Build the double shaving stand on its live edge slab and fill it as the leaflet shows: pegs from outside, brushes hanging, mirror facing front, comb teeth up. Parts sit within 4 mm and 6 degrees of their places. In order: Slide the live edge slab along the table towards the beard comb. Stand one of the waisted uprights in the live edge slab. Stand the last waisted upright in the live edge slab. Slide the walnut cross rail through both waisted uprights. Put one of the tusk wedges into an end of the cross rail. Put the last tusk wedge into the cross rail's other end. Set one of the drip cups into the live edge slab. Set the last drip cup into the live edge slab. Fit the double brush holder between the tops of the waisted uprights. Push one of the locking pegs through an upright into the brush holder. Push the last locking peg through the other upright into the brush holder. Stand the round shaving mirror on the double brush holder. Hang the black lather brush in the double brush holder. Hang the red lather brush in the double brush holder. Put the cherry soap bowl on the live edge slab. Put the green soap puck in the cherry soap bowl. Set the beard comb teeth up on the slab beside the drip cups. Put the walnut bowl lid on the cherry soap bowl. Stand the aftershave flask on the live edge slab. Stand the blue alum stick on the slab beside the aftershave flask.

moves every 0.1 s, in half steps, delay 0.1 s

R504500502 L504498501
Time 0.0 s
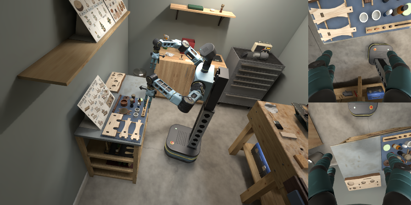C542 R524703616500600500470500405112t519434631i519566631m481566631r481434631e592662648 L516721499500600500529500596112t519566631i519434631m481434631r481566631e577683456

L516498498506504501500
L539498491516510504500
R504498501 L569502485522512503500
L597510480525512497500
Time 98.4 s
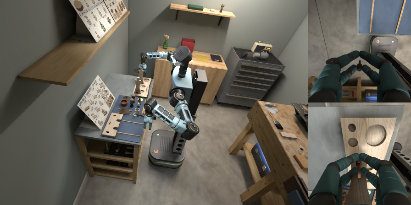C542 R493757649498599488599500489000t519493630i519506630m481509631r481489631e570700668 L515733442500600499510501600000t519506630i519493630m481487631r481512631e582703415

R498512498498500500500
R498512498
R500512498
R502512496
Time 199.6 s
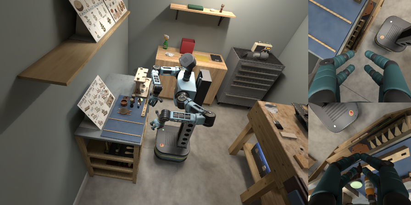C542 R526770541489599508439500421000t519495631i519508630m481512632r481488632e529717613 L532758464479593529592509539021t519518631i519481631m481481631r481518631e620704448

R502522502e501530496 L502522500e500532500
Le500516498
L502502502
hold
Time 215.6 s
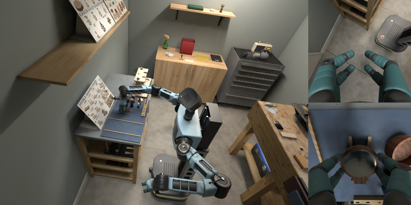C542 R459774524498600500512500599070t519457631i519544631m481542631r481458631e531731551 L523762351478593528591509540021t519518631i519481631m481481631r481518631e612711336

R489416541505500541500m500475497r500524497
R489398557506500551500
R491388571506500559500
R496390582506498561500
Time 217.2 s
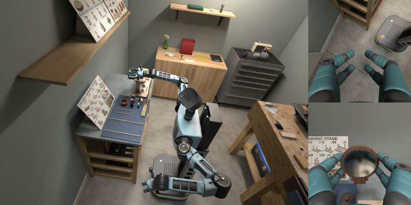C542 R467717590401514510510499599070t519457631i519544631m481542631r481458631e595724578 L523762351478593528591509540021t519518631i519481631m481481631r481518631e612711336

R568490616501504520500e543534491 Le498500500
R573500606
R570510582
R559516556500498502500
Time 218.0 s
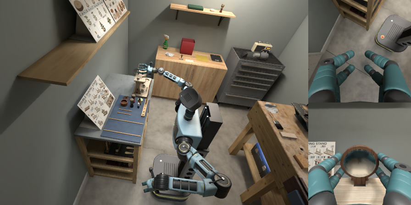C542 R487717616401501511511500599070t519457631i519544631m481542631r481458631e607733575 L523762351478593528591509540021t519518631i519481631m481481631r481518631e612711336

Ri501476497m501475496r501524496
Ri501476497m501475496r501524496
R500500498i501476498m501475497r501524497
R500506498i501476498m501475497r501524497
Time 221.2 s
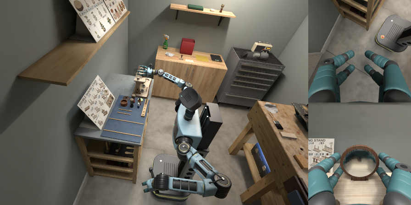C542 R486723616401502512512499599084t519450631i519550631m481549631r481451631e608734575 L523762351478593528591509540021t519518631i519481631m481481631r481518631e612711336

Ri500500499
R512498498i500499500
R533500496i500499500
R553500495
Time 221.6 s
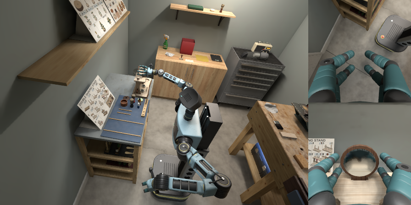C542 R487723615401502512512499599085t518449631i519551631m481550631r481450631e608734575 L523762351478593528591509540021t519518631i519481631m481481631r481518631e612711336

R562498492
R551498492
R531498496
hold
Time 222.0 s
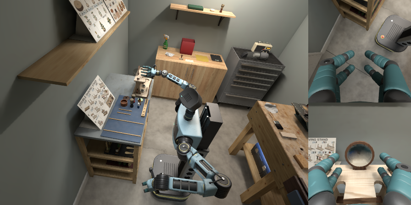C542 R497722614401502512512499599085t518449631i519550631m481550631r481450631e617737571 L524762351478593528591509540021t519518631i519481631m481481631r481518631e612711336

hold
hold
hold
L500498498
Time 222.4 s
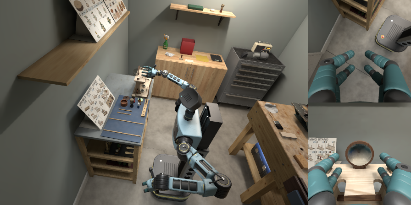C542 R498723614401502512512499599085t518449631i519550631m481550631r481450631e617737571 L523762351478593528591509540021t519518631i519481631m481481631r481518631e612711336

R500492498e498494500 L500492498e500492500
R500482500e500482500 L500482500e500482500
R500470500e500470500 L500470500e500468500
R500458500e500460500 L500460500e500458500
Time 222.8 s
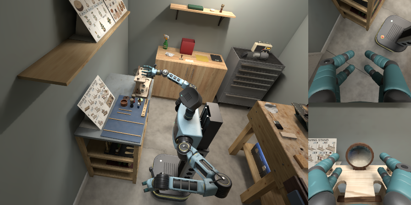C542 R498721614401502512512499599085t518449631i519550631m481550631r481450631e617736571 L523759351478593528591509540021t519518631i519481631m481481631r481518631e612710336

R500448498e500452500 L502450498e500452500
R500438498e500444500 L500440498e500448500
R500436498e500442502 L500438498e500448500
R500444498e500448500 L500446500e500450500
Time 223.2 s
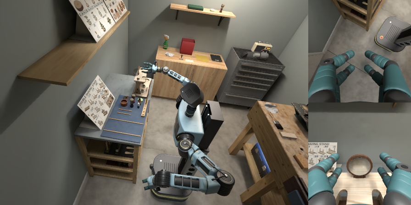C542 R498711614401502512512499599085t518449631i519550631m481550631r481450631e617728571 L523750351478593528591509540021t519518631i519481631m481481631r481518631e612702336

R500446500e500450500 L500448500e500450500
R500448500e500450500 L500448500e500450500
R500450500e500450500 L500450500e500452500
R500454498e500452500 L500454500e500454500
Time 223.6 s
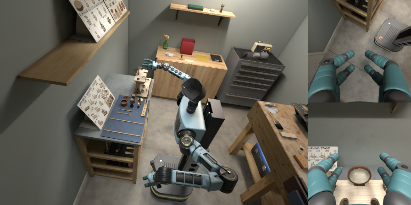C542 R497701614401502512512499599085t518449631i519550631m481550631r481450631e617718571 L523740351478593528591509540021t519518631i519481631m481481631r481518631e612693336

R500454498e500454500 L500456500e500454500
R502454498e500456500 L500456498e500454500
R502454498e500456500 L502456498e500454500
R500452498e500452500 L502452498e500452500
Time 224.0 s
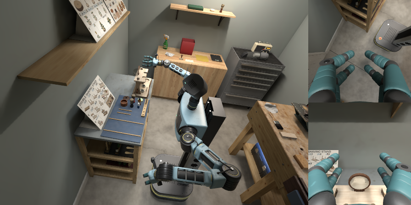C542 R498693614401502512512499599085t518449631i519550631m481550631r481450631e617710571 L523732351478593528591509540021t519518631i519481631m481481631r481518631e612685336

R500448500e500448500 L500448500e500450500
R500450500e500450500 L500450500e500450500
R500450500e500452500 L500452500e500450500
R500450498e500452500 L500452500e500450500
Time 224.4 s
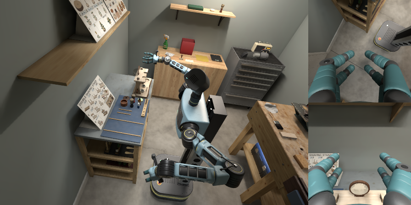C542 R497684614401502512512499599085t518449631i519550631m481550631r481450631e617701571 L523723351478593528591509540021t519518631i519481631m481481631r481518631e612676336

R500450498e500452500 L500452498e500452500
R500452498e500452500 L500452498e500454500
R502454498e500454500 L500456498e500454500
R502454500e500454500 L500456500e500454500
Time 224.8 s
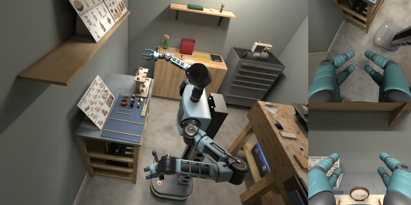C542 R497676614401502512512499599085t518449631i519550631m481550631r481450631e617692571 L523715351478593528591509540021t519518631i519481631m481481631r481518631e612667336

R500456500e500456500 L502456500e500454500
R500454500e500454500 L502454500e500452500
R500454498e500452500 L500454498e500450500
R500460498e500456498 L500462498e500452500
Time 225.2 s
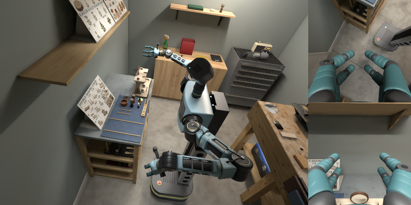C542 R497666614401502512512499599085t518449631i519550631m481550631r481450631e617682571 L523705351478593528591509540021t519518631i519481631m481481631r481518631e612657336

R500470498e500466498 L500472498e500462500
R500482498e500480500 L500484500e500476500
hold
hold
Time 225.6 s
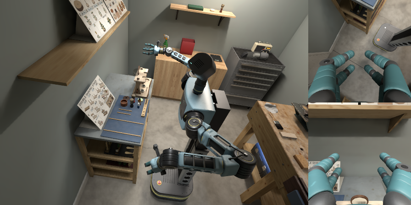C542 R497663614401502512512499599085t518449631i519550631m481550631r481450631e617677571 L523702351478593528591509540021t519518631i519481631m481481631r481518631e612651336

hold
R498498498498498498500t500502500m500499500r500501500
R487498488491494489500t500512500i500489500m500488500r500512500
R473502474482488480500t500512500
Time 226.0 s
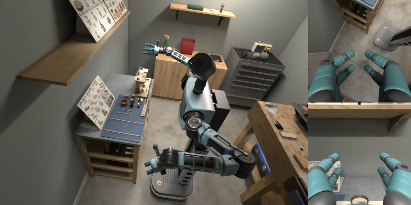C542 R497663614401503511511500599083t518450631i519550631m481550631r481451631e617677571 L523702351478593528591509540021t519518631i519481631m481481631r481518631e612651336

R457508456474484464500t500512500i500489500m500489500r500512500
R447514443468480454500t500505500i500489500m500489500r500510500
R446526433463482443500t500505500i500496500m500495500r500505500
R451536429463486439500t500505500i500495500m500495500r500505500
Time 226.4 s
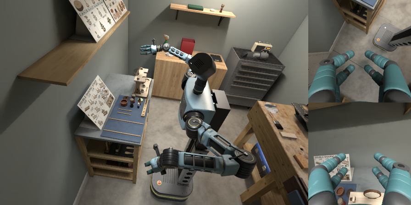C542 R490665606403525498502515599057t518463631i519537631m481536631r481465631e611668574 L523702351478593528591509540021t519518631i519481631m481481631r481518631e612651336

R459546426466492435500t500503499i500496499m500496499r500504499
R463550427470498432500t500509498i500485497m500485497r500515497
R467554427475504428500t500503500i500495499m500495499r500505499
R469556427481510429500t500499501i500501501m500502501r500497501
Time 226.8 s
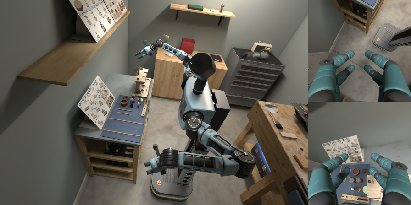C542 R481676591425564484510535593039t518472630i519527630m481526630r481475630e592664578 L523702351478593528591509540021t519518631i519481631m481481631r481518631e612651336

R473560428487516428500i500505501
R475562426493520429500m500505501r500495501e383504487
R477564426503524430500i500502500e382500479 Le500500500
R479564427511528431500
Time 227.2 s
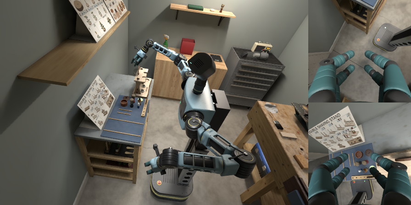C542 R477686580453587484532534589047t518468631i519531631m481531631r481469631e577666578 L523702351478593528591509540021t519518631i519481631m481481631r481518631e612651336

R481566429521530434500
R483568429528532439500
R485572429535534446500
R489576430543536451500
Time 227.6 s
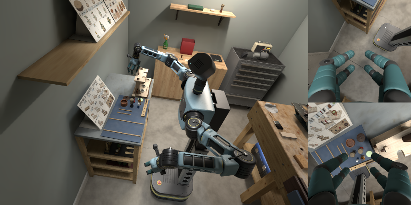C542 R474699568489599500557506582048t518468631i519532631m481532631r481468631e556666572 L523702351478593528591509540021t519518631i519481631m481481631r481518631e612651336

R491578430551536460500
R493580431558534469500e415504425 Le498498500
R495582433563530480500e423496422 Le498496500
R496582437568526489500e426494416
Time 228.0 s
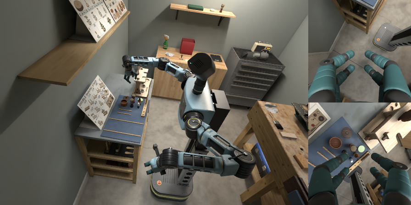C542 R472714556517594530570467563048t518468631i519532631m481532631r481468631e539667560 L523702351478593528591509540021t519518631i519481631m481481631r481518631e612651336

R500584439570524501500e435498409 Le498502498
R501586442569520511500e440508404
R505588446568514523500e449530407
R509588449567508531500e461552410
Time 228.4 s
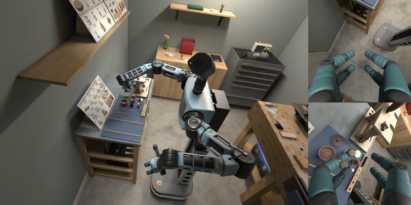C542 R472729546525573564577445532048t518468631i519532631m481532631r481468631e527667544 L523702351478593528591509540021t519518631i519481631m481481631r481518631e612651336

R512592451562504538500e474564416
R514594453557500546500
R517594460552494553500
R519594464545490556500
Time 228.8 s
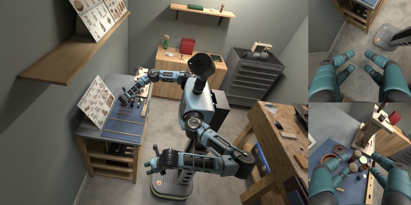C542 R473745538513547587590457510048t518468631i519532631m481532631r481468631e521677529 L523702351478593528591509540021t519518631i519481631m481481631r481518631e612652336

R522594473539488559500
R523590479533486557500
R522574485524486549500
R517554490516488536500
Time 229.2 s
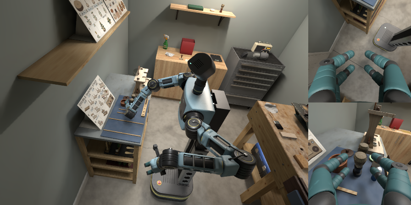C542 R476762533492522597599491510048t518468631i519532631m481532631r481468631e524697514 L523702351478593528591509540021t519518631i519481631m481481631r481518631e612652336

R513532496507492521500
hold
hold
hold
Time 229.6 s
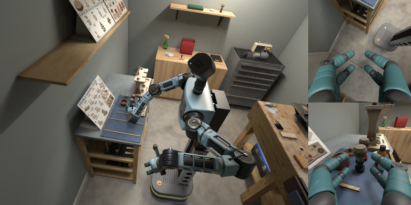C542 R477766532486518597599500514048t518468631i519532631m481532631r481468631e526701511 L523702351478593528591509540021t519518631i519481631m481481631r481518631e612652336

hold
hold
hold
hold
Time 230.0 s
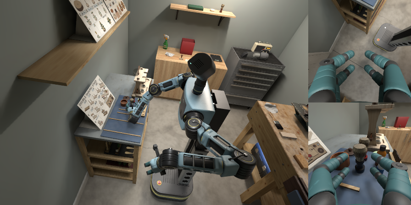C542 R477766532486518597599500514048t518468631i519532631m481532631r481468631e526701511 L523702351478593528591509540021t519518631i519481631m481481631r481518631e612652336

R503500504
hold
hold
hold
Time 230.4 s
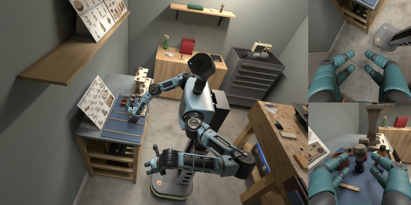C542 R478766532486518597599500514048t518468631i519532631m481532631r481468631e526701511 L523702351478593528591509540021t519518631i519481631m481481631r481518631e612652336

R499502520500500502500
R495506536
R494508546
R494510546
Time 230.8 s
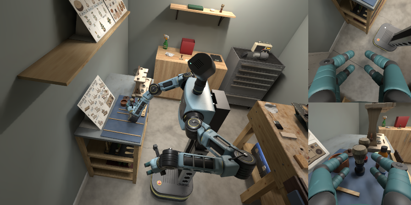C542 R477767536487518597599500514048t518468631i519532631m481532631r481468631e526701513 L523702351478593528591509540021t519518631i519481631m481481631r481518631e612652336

R496508544
R497506536
R499502524
R500500512500500500500
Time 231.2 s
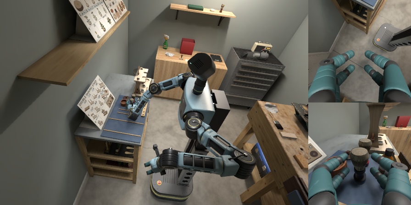C542 R476768543486518597599500514048t518468631i519532631m481532631r481468631e527701516 L523702351478593528591509540021t519518631i519481631m481481631r481518631e612652336

hold
Rt500506500i500494500m500494500r500506500
Rt500503500i500496500m500496500r500504500
Rt500512497i500482496m500482496r500518496
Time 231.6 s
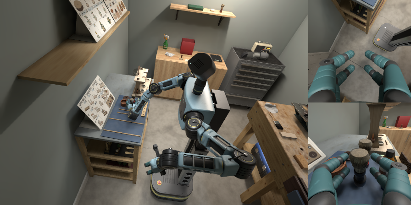C542 R476768544487518598599500514043t518471631i519530631m481530631r481470631e527701516 L523702351478593528591509540021t519518631i519481631m481481631r481518631e612652336

Rt500505500i500495500m500495500r500505500
Rt500499500i500501500m500496500r500504500
Rt500506499i500490498m500493499r500507499
Rt500517494i500473490m500476490r500524490
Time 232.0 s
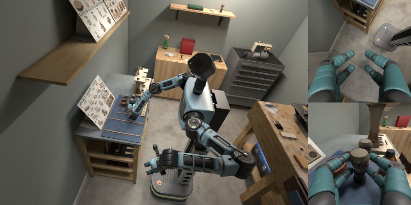C542 R476768544486518598599500514036t518474631i519526631m481522631r481478631e527701516 L523702351478593528591509540021t519518631i519481631m481481631r481518631e612652336

Rt500526489i500461480m500464480r500535480
R502498502r500534481
R502486502t500523491i500464481m500467482r500532483
R502474502t500522492i500464482m500468483r500531484
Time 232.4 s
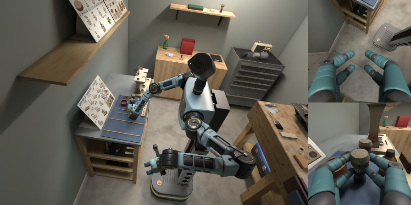C542 R476768544486518597599500514030t518477629i519523630m481519630r481481630e527701516 L523702351478593528591509540021t519518631i519481631m481481631r481518631e612652336

R502466502t500521492i500465482m500469483r500530484e490476527
R504466502i500465483m500469484r500530485
R504478502
R502488502i500466483r500529485
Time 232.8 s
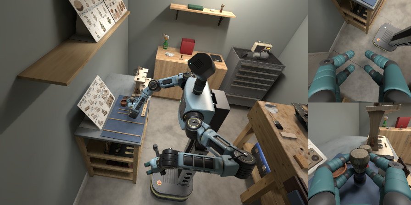C542 R476763544486518597599500514030t518477629i519523630m481519630r481481630e525697521 L523702351478593528591509540021t519518631i519481631m481481631r481518631e612652336

hold
hold
hold
R502472502
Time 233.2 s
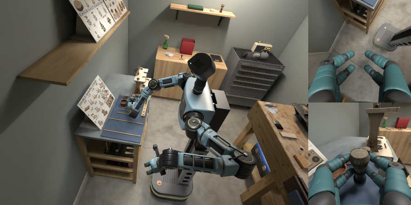C542 R476762544486518597599500514030t518477629i519523630m481519630r481481630e525696521 L523702351478593528591509540021t519518631i519481631m481481631r481518631e612652336

R502446502
R504432502
R504436502
R502456500
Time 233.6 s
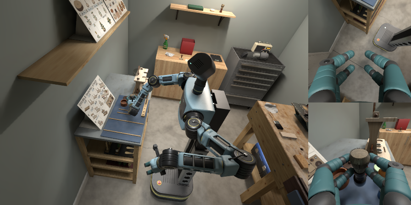C542 R476754544486518597599500514030t518477629i519523630m481519630r481481630e523690526 L523702351478593528591509540021t519518631i519481631m481481631r481518631e612652336

hold
hold
hold
R504500502
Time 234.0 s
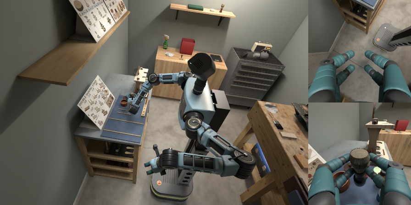C542 R476750543486518597599500514030t518477629i519523630m481519630r481481630e523686528 L523702351478593528591509540021t519518631i519481631m481481631r481518631e612652336

B501501500
B508506500
Rt501520493m500470485r500529486 B520514500
B530520500
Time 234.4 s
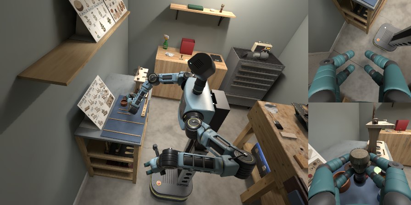C542 R473749542486518597599501514030t518477629i519523630m481519630r481481630e518686526 L521701350478593528591510540021t519518631i519481631m481481631r481518631e608652334

B533522500
B528519500
B516511500
hold
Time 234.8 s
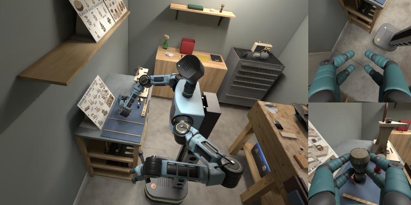C542 R458750534487517598599499514030t519477629i519523630m481519630r481481630e508686520 L505703341479593529591508540021t519518631i519481631m481481631r481518631e597652328

hold
hold
hold
L487506492
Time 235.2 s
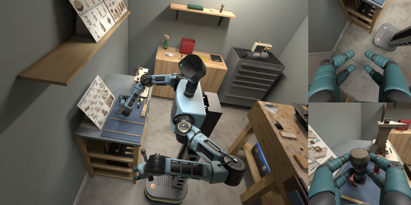C542 R462749536486518597599501514030t519477629i519523630m481519630r481481630e507686520 L509701343478593528591510540021t519518631i519481631m481481631r481518631e597652328

hold
hold
hold
hold
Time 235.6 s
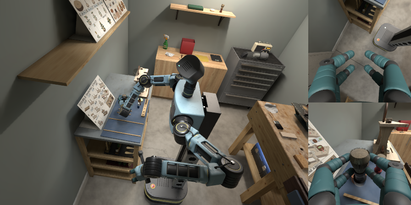C542 R460750534486518598599500514030t519477629i519523630m481519630r481481630e507686519 L507702342478593528591509540021t519518631i519481631m481481631r481518631e596652327

hold
hold
R504492499504494486500
R510484497508488473500
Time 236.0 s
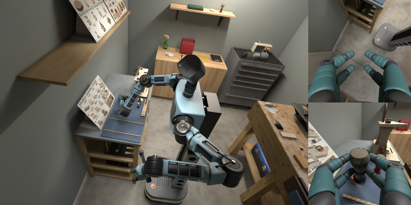C542 R460750535486517597599498515030t519477629i519523630m481519630r481481630e507686519 L507702342478593528591509540021t519518631i519481631m481481631r481518631e596652327

R518474498514480457500
R524470499515476445500
R534470500512478435500
R546472504507484428500
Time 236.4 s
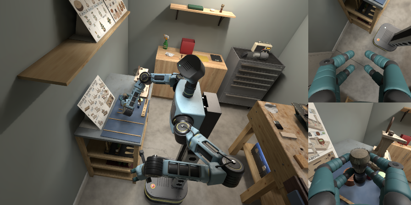C542 R463745534479516596592471525030t519477629i519523630m481519630r481481630e506682522 L507702342478593528591509540021t519518631i519481631m481481631r481518631e596652327

R561476510500494425500
R573480515491504426500
R586486521485514428500
R597492527481520429500
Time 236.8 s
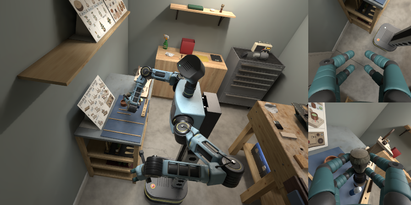C542 R474742535484526595569435530030t519477629i519523630m481519630r481481630e507673528 L507702342478593528591509540021t519518631i519481631m481481631r481518631e596652327

R609498532476528432500
R615504533472534436500
R619508529467540441500
R622510524462544447500t500520493i500465482m500471485r500528486
